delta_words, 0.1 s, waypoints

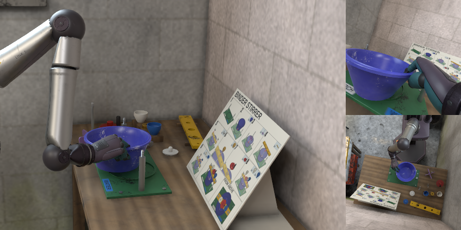R -125 668 1562, 42 69 59, 70 -66 28, 0, tips -6 62 112, 18 32 117, 8 51 123, -10 43 56, -22 42 51. Base. Camera 746, 1 32 95, 100 -4 0

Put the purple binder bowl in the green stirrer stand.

R left 12 up 1 away 5 tipaway 1 ccw 6t525519489i499498498m497482489r500500500l501500500 B500500500
